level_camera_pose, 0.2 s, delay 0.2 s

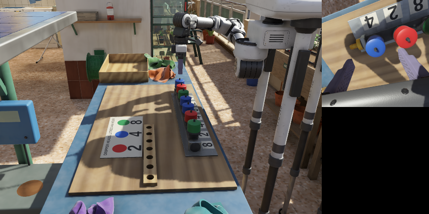R 92 380 1248, -1 100 0, -5 0 -100, 81. Base. Camera 548, 0 42 91, 100 0 0
R523595562499600500495500400081 B500500500

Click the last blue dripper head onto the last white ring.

R523584562500600499496499400100
